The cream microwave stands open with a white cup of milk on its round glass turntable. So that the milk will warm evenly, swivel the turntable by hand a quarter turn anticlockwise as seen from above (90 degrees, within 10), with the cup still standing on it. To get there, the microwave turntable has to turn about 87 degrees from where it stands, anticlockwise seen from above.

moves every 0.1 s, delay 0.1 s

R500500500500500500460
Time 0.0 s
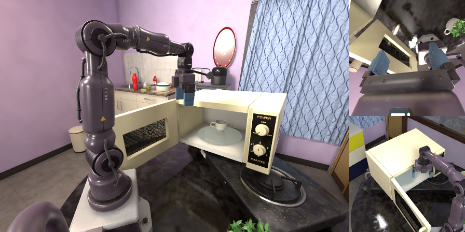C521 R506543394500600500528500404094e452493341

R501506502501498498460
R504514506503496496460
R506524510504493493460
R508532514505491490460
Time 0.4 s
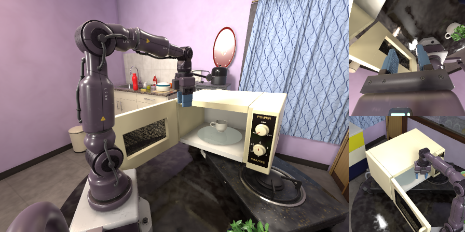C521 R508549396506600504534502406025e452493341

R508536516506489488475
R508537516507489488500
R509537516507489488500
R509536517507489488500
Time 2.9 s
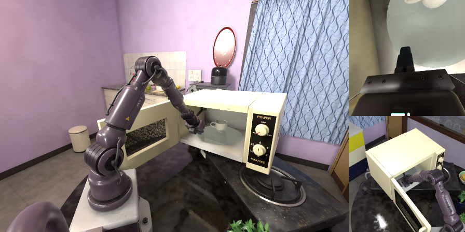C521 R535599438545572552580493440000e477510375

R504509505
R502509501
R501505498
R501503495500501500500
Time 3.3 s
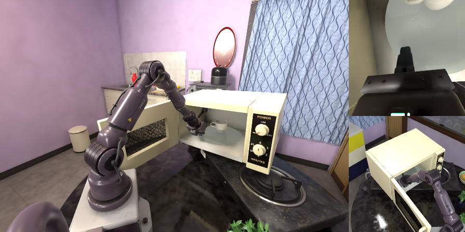C521 R536601440545572553580494440000e478512377

R501503491500502501500
R503502487500503501500
R506502480500504500500
R510502474500505500500
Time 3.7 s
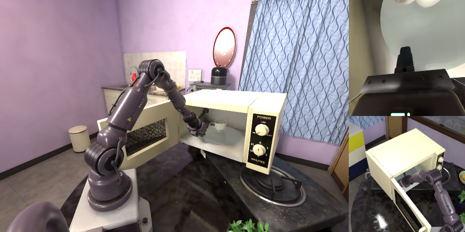C521 R538601434547572551577494437000e478511375

R514502472500507500500
R516502474500507500500
R519501476500507500500
R521501477499507501500
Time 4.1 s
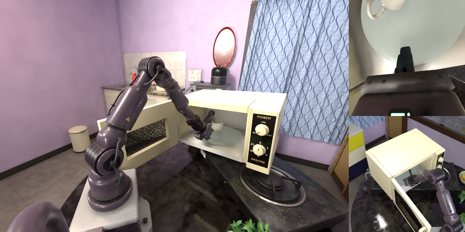C521 R545600424552571547571495430000e479509371

R524501480499507501500
R525501483500506500500
R526501486500505500500
R527501489500505500500
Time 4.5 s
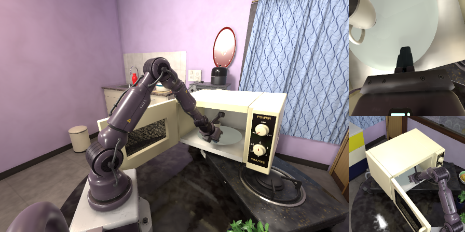C521 R555600417556571543565495424000e485511368

R527501492500504500500
R524502494500504501500
R518502496
R511502497499502500500
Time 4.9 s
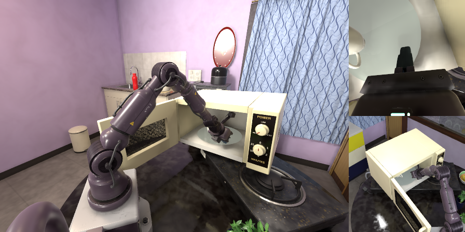C521 R565599415558571540561496421000e491514365

R506503498499501500500
hold
hold
hold
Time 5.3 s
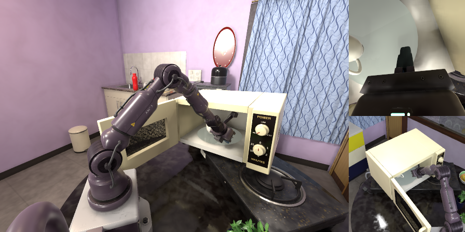C521 R567599415558571540560495420000e492514365

R499498498
R498493497499500501540
R493487493500500500540
R485486488500500500540
